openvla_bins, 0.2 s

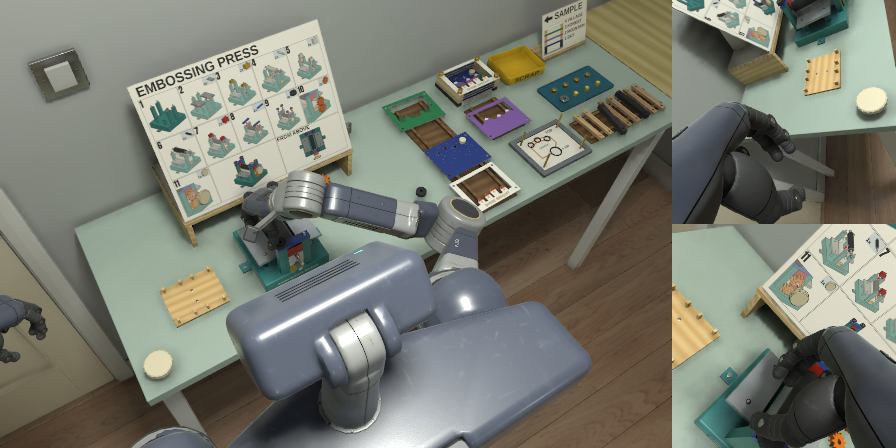R -145 19 1198, 0 59 81, -72 -56 41, 39, tips 25 16 126, 23 69 126, 6 69 125, -10 40 66, -21 39 59. L -522 200 995, 0 59 81, -48 71 -51, 33, tips 15 -23 124, 24 -71 126, 6 -71 126, -10 -40 66, -22 -39 59. Base. Camera 1124, 0 -59 -81

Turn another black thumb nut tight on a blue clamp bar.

139 126 130 128 128 128 73 128 131 127 128 128 128 128 128 128 128 128 128 128 128 128 128 128 128 128 128 128 89 128 128 128 128 128 128 128 128 128 128 128 128 128 128 128 128 128 128
